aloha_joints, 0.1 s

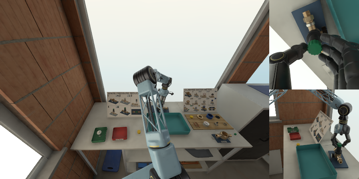R joints 5 51 -49 87 43 62 170, 677 -431 155, 1 1 -100, -58 81 0, 35, tips 0 -28 175, 30 24 177, 0 30 178, -30 24 177. Torso joints 546. Camera 23 171 858, 78 -30 -55, -36 -93 0
[0.084, 0.889, -0.861, 1.510, 0.743, 1.087, 2.971, 0.23, 0.000, -0.028, 0.175, 0.030, 0.024, 0.177, 0.000, 0.030, 0.178, -0.030, 0.024, 0.177, 0.546]

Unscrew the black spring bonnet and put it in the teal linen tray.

[0.112, 0.865, -0.803, 1.510, 0.684, 1.060, 2.720, 0.12, 0.000, -0.007, 0.167, 0.030, 0.017, 0.175, 0.000, 0.016, 0.174, -0.030, 0.017, 0.175, 0.546]
